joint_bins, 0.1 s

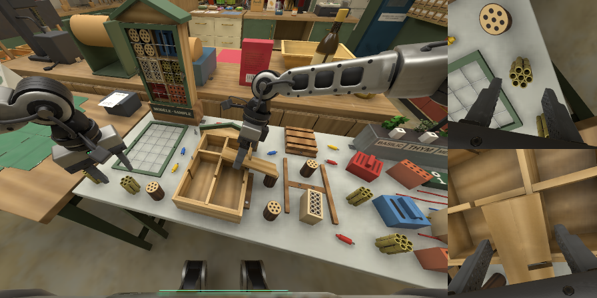R joints 100 28 -111 96 -61 66 -16, 399 -47 89, -24 25 -94, 92 -23 -30, 76. L joints 107 74 -112 128 -89 83 -86, 334 284 105, 0 0 -100, -65 76 0, 50. Torso joints 392. Base. Head 0 49. Camera 118 0 442, 66 0 -75, 0 -100 0

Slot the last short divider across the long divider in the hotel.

128 128 128 128 128 128 128 114 128 128 128 128 128 128 128 116 128 128 128 128 128 128
